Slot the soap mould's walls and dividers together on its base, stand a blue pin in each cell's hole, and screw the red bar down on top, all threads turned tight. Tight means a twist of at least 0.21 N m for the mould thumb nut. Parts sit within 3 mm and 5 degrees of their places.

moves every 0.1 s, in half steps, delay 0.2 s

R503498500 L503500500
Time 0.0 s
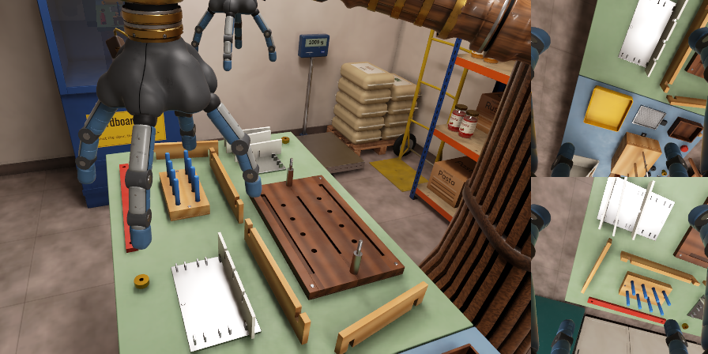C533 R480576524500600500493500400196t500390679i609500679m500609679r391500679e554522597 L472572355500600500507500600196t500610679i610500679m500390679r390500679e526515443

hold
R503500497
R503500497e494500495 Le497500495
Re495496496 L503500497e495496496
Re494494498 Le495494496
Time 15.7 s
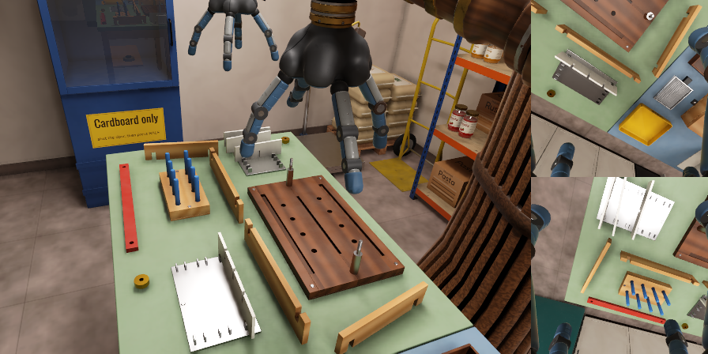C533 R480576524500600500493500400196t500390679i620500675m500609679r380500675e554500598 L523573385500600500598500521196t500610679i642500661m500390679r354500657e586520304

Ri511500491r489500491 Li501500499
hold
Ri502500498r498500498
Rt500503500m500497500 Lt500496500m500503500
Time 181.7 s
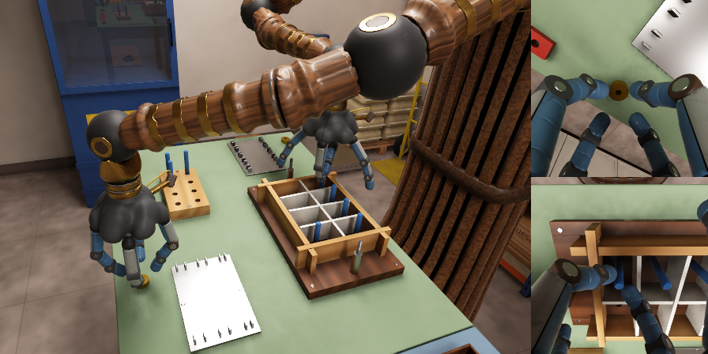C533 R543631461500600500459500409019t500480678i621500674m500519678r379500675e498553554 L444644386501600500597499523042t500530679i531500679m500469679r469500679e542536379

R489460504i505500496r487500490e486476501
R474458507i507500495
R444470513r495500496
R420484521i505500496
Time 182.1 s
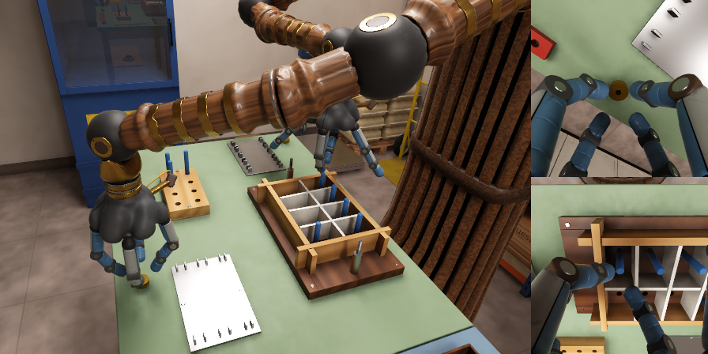C533 R542623461500600500459500409024t500478679i637500665m500522679r359500662e496550554 L444644386501600500597499523042t500530679i531500679m500469679r469500679e542536379

R406492525i505500496
R401496524i505500496
R401498524i503500497e492462543
R401498524e493462536
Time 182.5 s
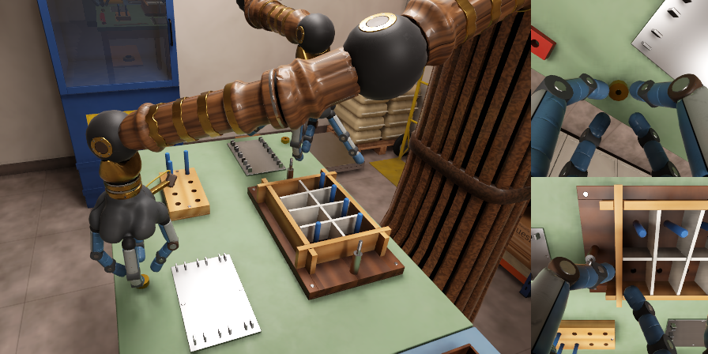C533 R526618465500600500459500409024t500478679i643500660m500522679r354500658e494542564 L444644386501600500597499523042t500530679i531500679m500469679r469500679e542536379

R400496523e496468533
R401496524e498472527
R403498523e498476522
R401498524e496476515
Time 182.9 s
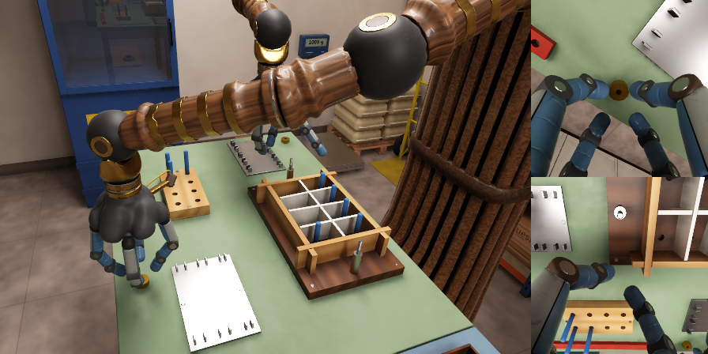C533 R503618470501600500459500409024t500478679i645500658m500522679r354500658e493534573 L444644386501600500597499523042t500530679i531500679m500469679r469500679e542536379

R401498524
R403496523
R403496523
R403498523e492486494
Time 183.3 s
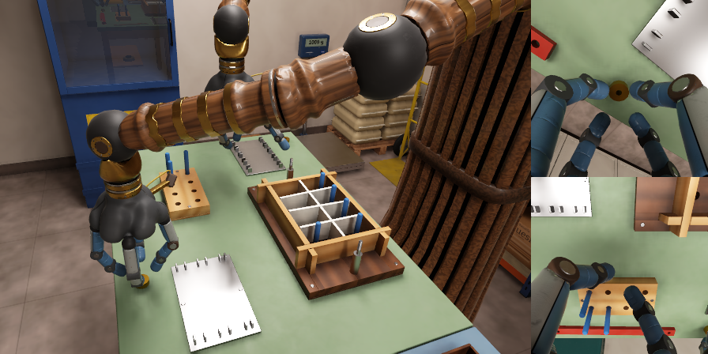C533 R481618476501600500459501409024t500478679i646500658m500522679r354500658e492529578 L444644386501600500597499523042t500530679i531500679m500469679r469500679e542536378

R411504522e491486489
R424512520e493496486
R449524512e497508485
R476530504
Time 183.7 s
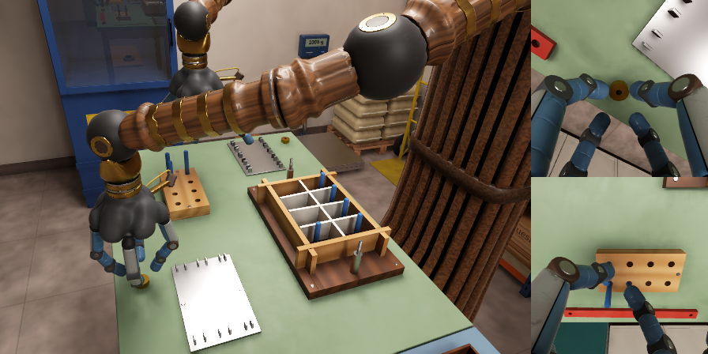C533 R459618481501600500459501409024t500478679i646500658m500522679r354500658e491526578 L444644386501600500597499523042t500530679i531500679m500469679r469500679e542536378

R494520500
hold
hold
hold
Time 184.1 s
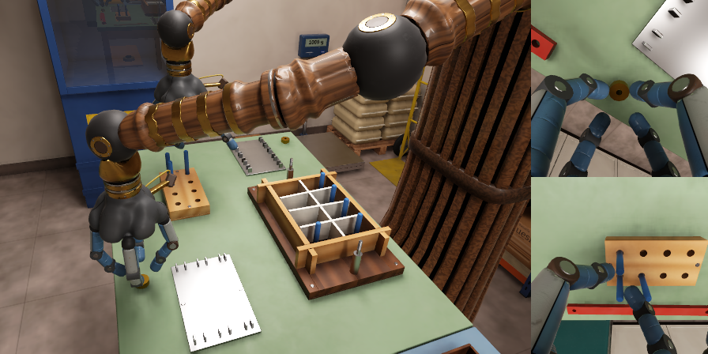C533 R451624483501600500459501409024t500478679i646500658m500522679r354500658e491528576 L444644386501600500597499523042t500530679i531500679m500469679r469500679e542536378

hold
hold
R503512497
R503526497
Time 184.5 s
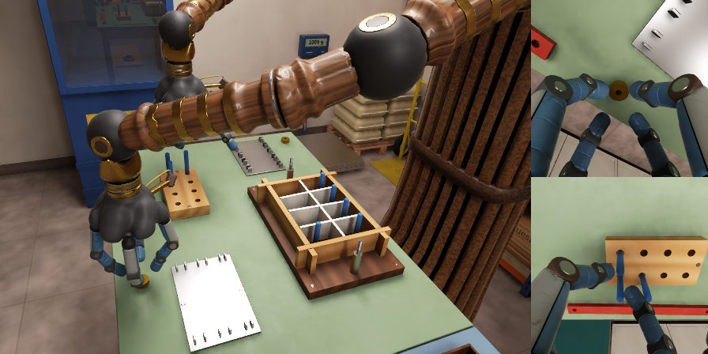C533 R451624483500600500459500409024t500478679i646500658m500522679r354500658e491528576 L444644386501600500597499523042t500530679i531500679m500469679r469500679e542536378

R504530498
R503528500
R503524500
R503520500t500503500m500497500
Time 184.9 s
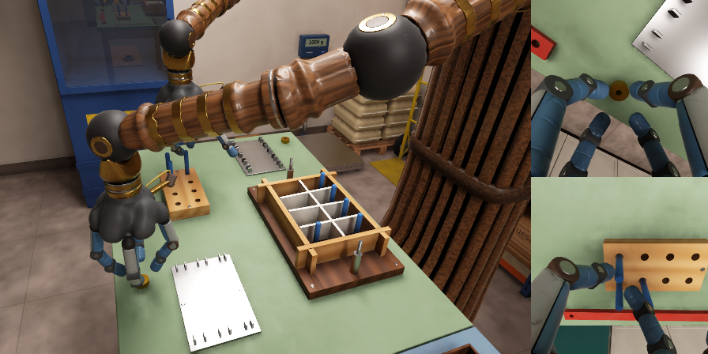C533 R451629482500600500459500409024t500478679i646500658m500522679r354500658e492530575 L444644386501600500597499523042t500530679i531500679m500469679r469500679e542536378

R503512500t500505500m500495500
R503504500t500505500m500495500
Rt500505500m500494500
Rt500505500m500494500
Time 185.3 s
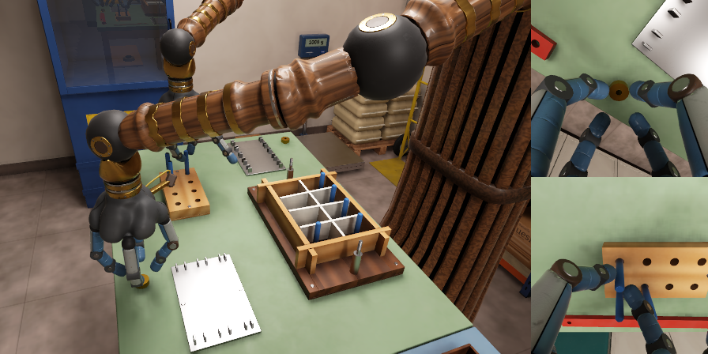C533 R451634483500600500459500409018t500482679i646500658m500519679r354500658e493533574 L444644386501600500597499523042t500530679i531500679m500469679r469500679e542536378

Rt500505500m500494500
Rt500501500m500498499
Rt500511492i497500503m500482488r502500502
Rt500523484i492500506m500466474r505500505
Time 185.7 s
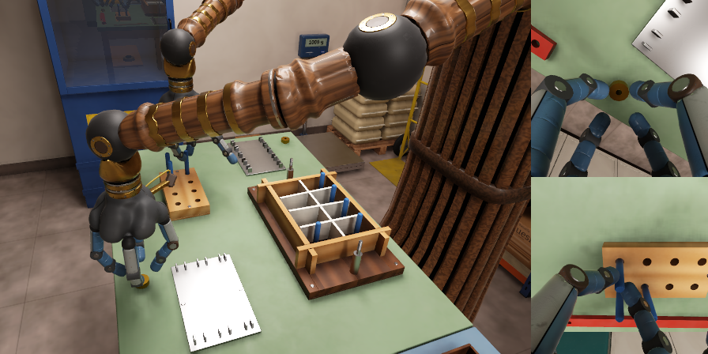C533 R451634483500600500459500409009t500486680i646500658m500515680r354500658e493533574 L444644386501600500597499523042t500530679i531500679m500469679r469500679e542536378

Rt500531476m500457463r509500507
R501494498t500530478i492500506m500458465r509500507
R503488500i492500506r508500506e494490492
R504478498i492500505r508500506
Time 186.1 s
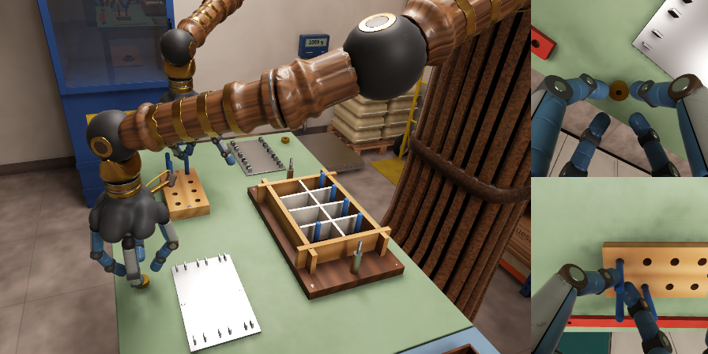C533 R451634483500600500459500409005t500488678i638500664m500512678r361500664e493533574 L444644386501600500597499523042t500530679i531500679m500469679r469500679e542536378

R504470498i492500505r508500505
R504458498i492500505r508500505
R505446497i492500505r508500504
R522434487i492500505r508500504e487470497
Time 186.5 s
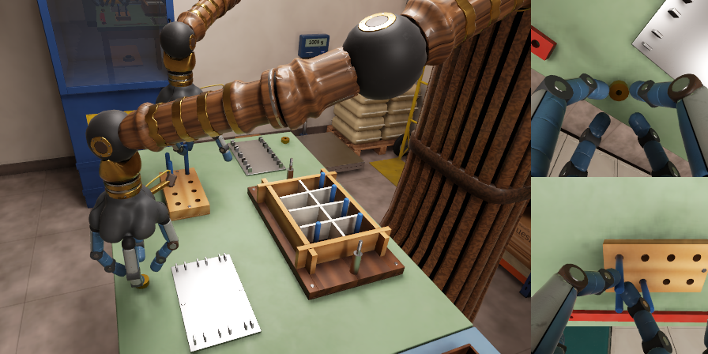C533 R451629482500600500459500409005t500488678i629500670m500512678r371500670e492531575 L444644386501600500597499523042t500530679i531500679m500469679r469500679e542536379

R540430471i491500504r507500504e485468490
R558442455i493500503r507500504e485482477
R573462444e487496466
R583482439e488506458
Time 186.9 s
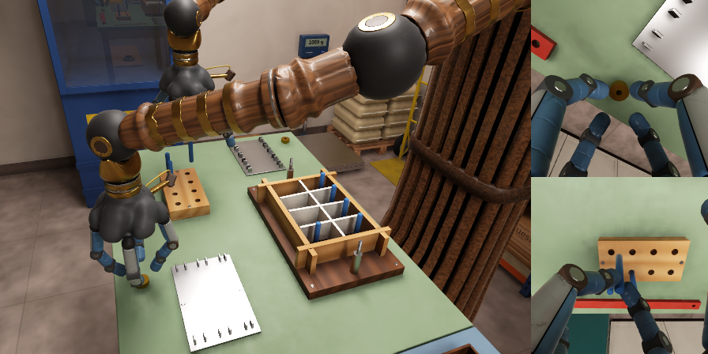C533 R457615478500600500459500409005t500488678i619500675m500512678r379500675e490524576 L444644386501600500597499523042t500530679i531500679m500469679r469500679e542536378

R584492437
R585496438
R585496438
R583496439e490514440
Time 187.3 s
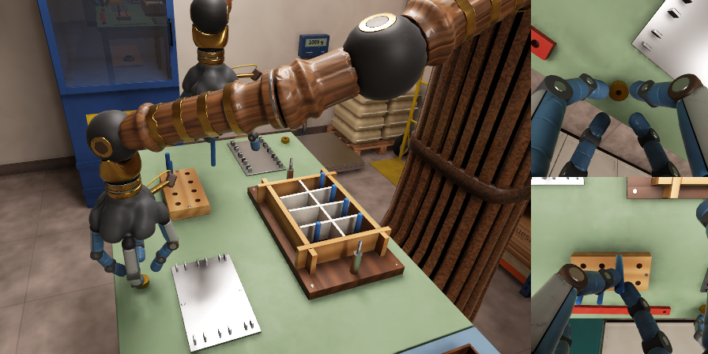C533 R474611465500600500459500409005t500488678i617500676m500512678r383500677e488525569 L444644386501600500597499523042t500530679i531500679m500469679r469500679e542536378

R583496439e491512435
R584496440e496516434
R584498440e498518431
R583498439e499516426
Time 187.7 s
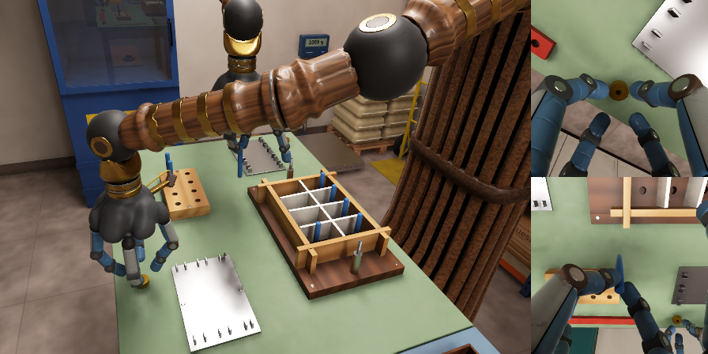C533 R492610452500600500459500409005t500488678i617500676m500512678r383500677e486528557 L444644386501600500597499523042t500530679i531500679m500469679r469500679e542536378

R583496439e502516423
R584496440e506518421
R584498440e510518420
R583504442e514518421
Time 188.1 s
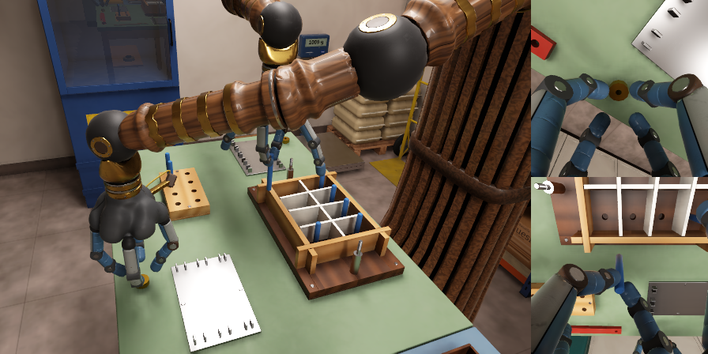C533 R510610438500600501459500409005t500488678i617500676m500512678r383500677e486531541 L444644386501600500597499523042t500530679i531500679m500469679r469500679e542536378

R576514446e518520426
R553534461
R529550480
R511548496
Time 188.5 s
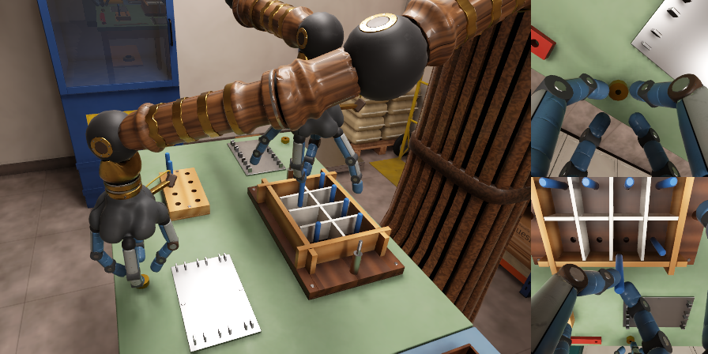C533 R527613426500600501459501409005t500488678i617500676m500512678r383500677e489535523 L444644386501600500597499523042t500530679i531500679m500469679r469500679e542536378

R503534503
R500516503
hold
hold
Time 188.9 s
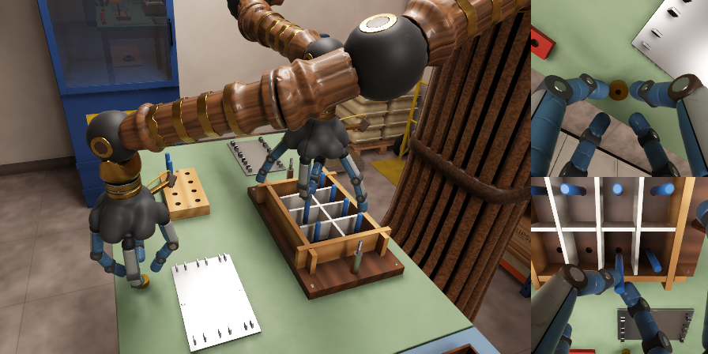C533 R529622424500600501459501409005t500488678i617500676m500512678r383500677e492541520 L444644386501600500597499523042t500530679i531500679m500469679r469500679e542536378

hold
R500512503
R500526503
R503528503e503506500
R503524503
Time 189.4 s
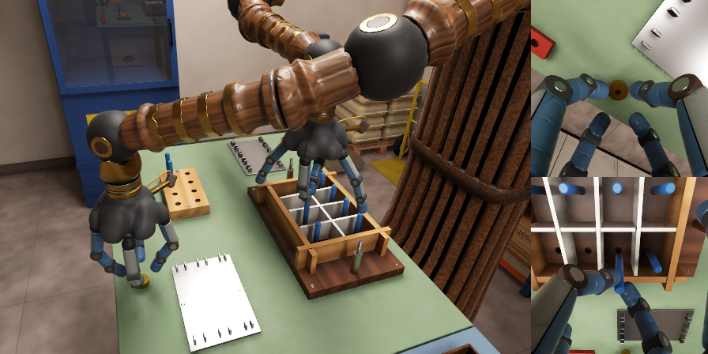C533 R529623424500600500459500409005t500488678i617500676m500512678r383500677e492542520 L444644386501600500597499523042t500530679i531500679m500469679r469500679e542536378

R502518501
R502514501
R502512501
R503510503
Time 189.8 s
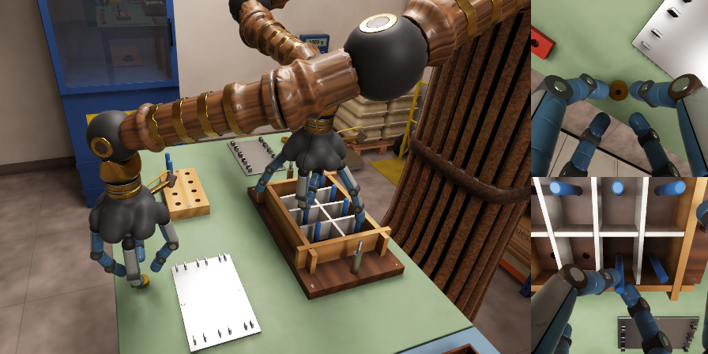C533 R529629424500600500459500409005t500488678i617500676m500512678r383500677e493544520 L444644386501600500597499523042t500530679i531500679m500469679r469500679e542536378

R503506503
hold
hold
hold
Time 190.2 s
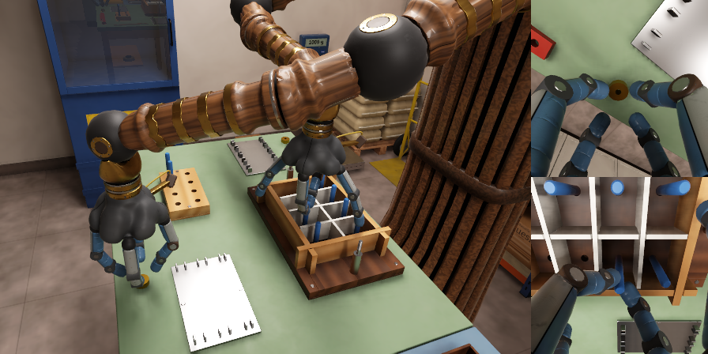C533 R529631424500600500459500409005t500488678i617500676m500512678r383500677e494545520 L444644386501600500597499523042t500530679i531500679m500469679r469500679e542536378

hold
hold
R500498503
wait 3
R502504501
R502512501
R503514503
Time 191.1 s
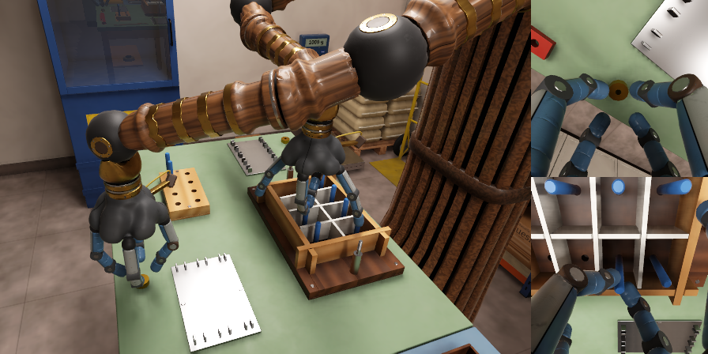C533 R529631424500600500459500409005t500488678i617500676m500512678r383500677e494545521 L444644386501600500597499523042t500530679i531500679m500469679r469500679e542536378

R502512504t500522485i499500501m500467475
Rt500508495i499500500m500488493
R502498501t500499500i500500499m500501500
Rt500499500i501500500m500501500
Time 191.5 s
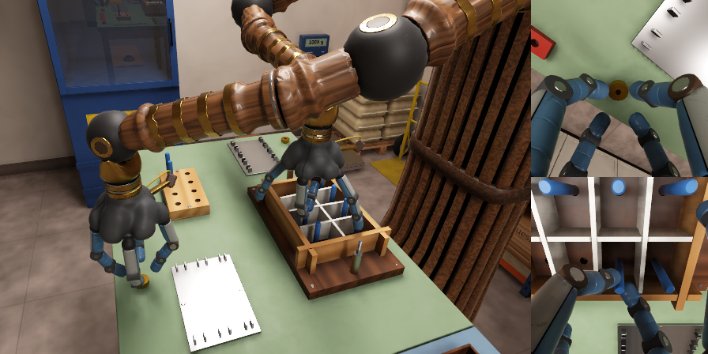C533 R529634424500600500459500409005t500488678i617500676m500512678r383500677e494546521 L444644386501600500597499523042t500530679i531500679m500469679r469500679e542536378

Rt500499500i501500500m500501500
R502492501t500498499m500501499
R502486501t500495499i505500498m500506499r495500497
R502474501t500493500i516500491m500508500r484500491
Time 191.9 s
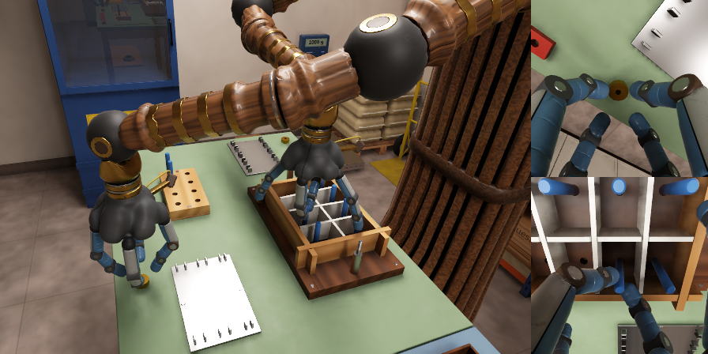C533 R529634424500600500459500409010t500485678i617500676m500515679r383500677e494546521 L444644386501600500597499523042t500530679i531500679m500469679r469500679e542536378

R502466501t500495501i517500490m500506501r483500490
R502464501i516500490r482500489e488478498
R500462503i514500490r486500490
R491458508i511500492r489500491
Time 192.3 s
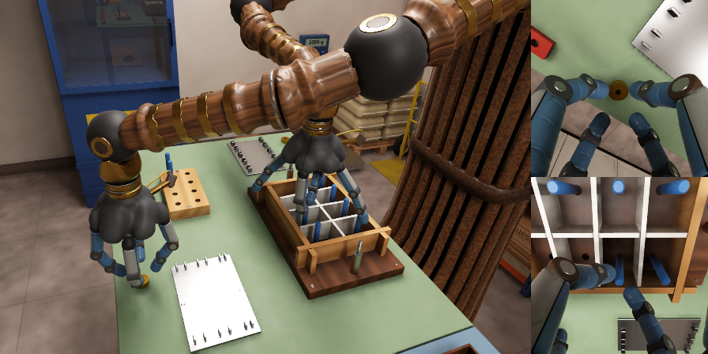C533 R529629424500600500459500409023t500479678i629500670m500521678r371500670e493544521 L444644386501600500597499523042t500530679i531500679m500469679r469500679e542536378

R474456515i508500493r493500494
R449468530
R423484542i502500498r495500496
R411492548e483476564
